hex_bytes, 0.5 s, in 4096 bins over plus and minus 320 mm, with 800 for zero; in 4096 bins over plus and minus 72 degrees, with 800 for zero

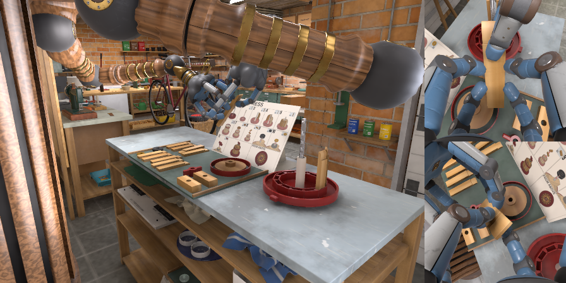R 83 127 1014, -29 77 57, 71 57 -41, 9, tips 0 -14 179, 142 0 161, 0 14 178, -141 0 162. L 50 167 1036, 71 58 -41, -2 -56 -83, 39, tips 0 31 177, 29 -4 176, 4 -28 176, -29 3 177. Base. Camera 439, 0 27 96, 100 2 0

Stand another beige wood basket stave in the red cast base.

800800800800800800FFF8008008007B28008338007F97FE852800837800800800800800800C447FA84681D8457E181B81C7AB81B7AC81B81B800800800
